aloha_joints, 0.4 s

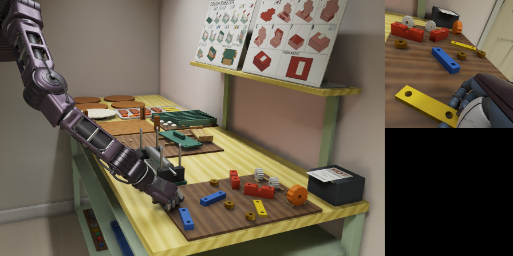R joints -21 50 6 45 128 -19 -33, 265 -603 7, 35 24 -91, 57 -82 0, 13, tips 15 21 90, 15 56 91, 5 37 62, -9 34 56, -18 33 50. Torso joints 872. Base. Camera -346 -1313 486, 68 69 -26, 72 -69 3
[-0.361, 0.878, 0.113, 0.789, 2.241, -0.326, -0.584, 0.16, 0.015, 0.021, 0.090, 0.015, 0.056, 0.091, 0.005, 0.037, 0.062, -0.009, 0.034, 0.056, -0.018, 0.033, 0.050, 0.872, 0.000, 0.000, 0.000]

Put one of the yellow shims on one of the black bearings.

[-0.358, 0.875, 0.113, 0.786, 2.240, -0.327, -0.587, 0.00, 0.015, 0.027, 0.088, 0.016, 0.048, 0.088, 0.005, 0.037, 0.060, -0.009, 0.034, 0.054, -0.017, 0.033, 0.048, 0.872, 0.000, 0.000, 0.000]
